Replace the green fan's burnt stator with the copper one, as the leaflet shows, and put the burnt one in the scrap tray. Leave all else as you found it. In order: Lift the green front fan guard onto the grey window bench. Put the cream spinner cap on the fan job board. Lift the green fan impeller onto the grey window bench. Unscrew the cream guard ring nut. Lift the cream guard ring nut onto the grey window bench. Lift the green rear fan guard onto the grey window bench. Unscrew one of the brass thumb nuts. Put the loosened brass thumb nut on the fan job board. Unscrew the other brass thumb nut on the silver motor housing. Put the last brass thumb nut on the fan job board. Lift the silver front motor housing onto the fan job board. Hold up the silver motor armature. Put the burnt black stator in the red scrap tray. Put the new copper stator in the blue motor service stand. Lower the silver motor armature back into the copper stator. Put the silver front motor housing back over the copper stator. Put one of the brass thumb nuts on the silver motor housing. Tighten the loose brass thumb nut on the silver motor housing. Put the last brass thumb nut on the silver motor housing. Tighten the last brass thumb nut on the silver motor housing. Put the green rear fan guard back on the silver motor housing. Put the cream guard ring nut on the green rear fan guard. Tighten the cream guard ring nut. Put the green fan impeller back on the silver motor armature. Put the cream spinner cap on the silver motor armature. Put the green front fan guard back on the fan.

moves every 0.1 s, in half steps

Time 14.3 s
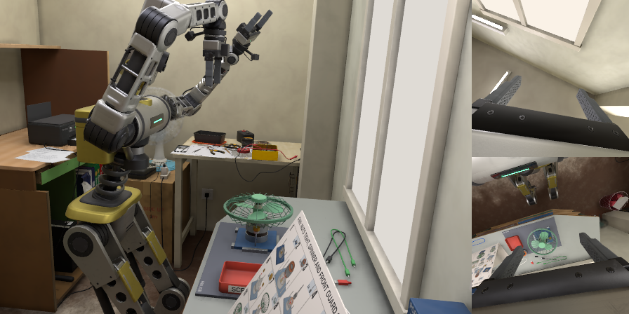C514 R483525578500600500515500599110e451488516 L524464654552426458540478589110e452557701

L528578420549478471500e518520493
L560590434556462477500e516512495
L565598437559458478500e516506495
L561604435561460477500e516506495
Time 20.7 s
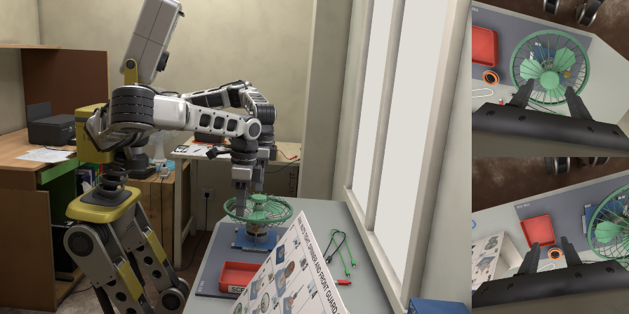C514 R508600497500600501511499599041e450529457 L521598548500600500511500599062e506536618

R511532466e496526488 L502502499
R504514486
hold
R500498500
hold
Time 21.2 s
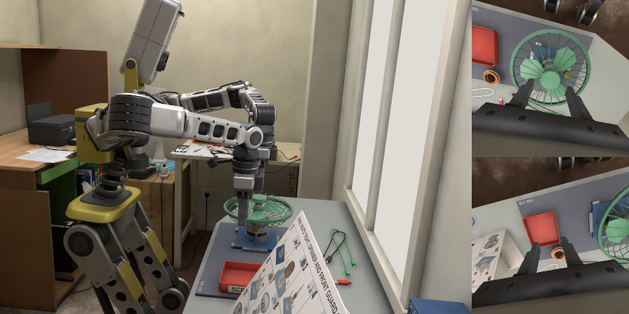C514 R508602494500600500510500599041e449532455 L522598548500600500511500599062e506536618

hold
hold
L500522500
L502542499
L502546499
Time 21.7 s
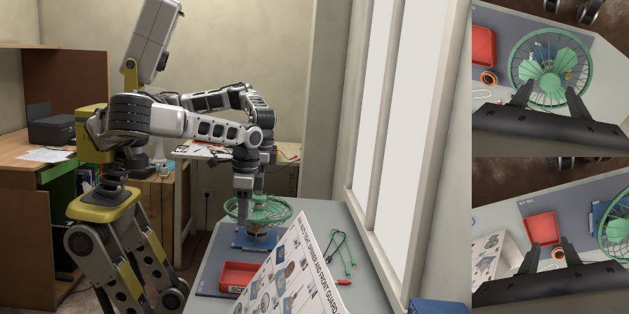C514 R508602494500600500510500599041e449532455 L522602548500600500511500599062e506538618

L499534498
L498520501
L500508500
hold
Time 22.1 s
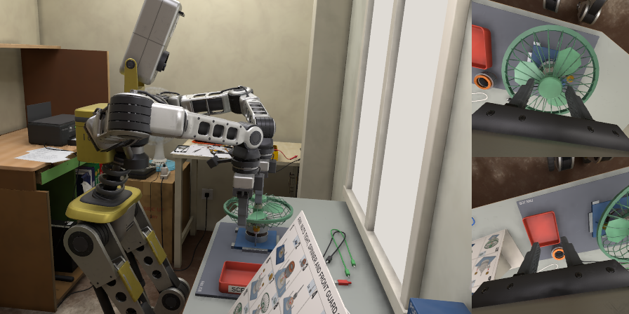C514 R508602494500600500510500599041e449532455 L522607548500600500511500599062e507541618

hold
L500500500500500500460
L500500500500500500460
L500500500500500500460
